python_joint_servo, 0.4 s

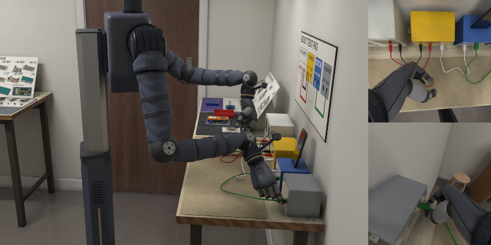R joints 1 23 -14 93 -25 -88 130, 471 -415 45, 45 -16 -88, -26 -96 4, 3, tips 14 35 124, 17 60 126, 7 45 63, -10 43 56, -22 41 51. L joints 49 16 -57 74 66 -89 61, 491 9 150, -69 -38 -61, -65 -2 76, 11, tips 15 -28 125, 15 -65 126, 7 -43 74, -10 -40 66, -22 -39 59. Torso joints 837. Base. Camera -112 -1486 685, 22 93 -30, 97 -23 1
right.servo_j([0.018, 0.393, -0.237, 1.632, -0.441, -1.533, 2.267])
right.gripper.move(0.003)
right.move_thumb(0.014, 0.035, 0.124)
right.move_index(0.017, 0.060, 0.126)
right.move_middle(0.007, 0.045, 0.063)
right.move_ring(-0.010, 0.043, 0.056)
right.move_little(-0.022, 0.041, 0.051)
left.servo_j([0.862, 0.283, -0.993, 1.288, 1.158, -1.556, 1.073])
left.gripper.move(0.011)
left.move_thumb(0.015, -0.028, 0.125)
left.move_index(0.015, -0.065, 0.126)
left.move_middle(0.007, -0.043, 0.074)
left.move_ring(-0.010, -0.040, 0.066)
left.move_little(-0.022, -0.039, 0.059)
torso.move(0.837)
base.move(0.000, 0.000, 0.000)

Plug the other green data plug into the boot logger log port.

right.servo_j([0.017, 0.393, -0.238, 1.633, -0.440, -1.532, 2.266])
right.gripper.move(0.009)
right.move_thumb(0.014, 0.029, 0.124)
right.move_index(0.015, 0.064, 0.125)
right.move_ring(-0.011, 0.042, 0.056)
right.move_little(-0.021, 0.040, 0.052)
left.move_index(0.015, -0.065, 0.125)
left.move_little(-0.021, -0.039, 0.059)
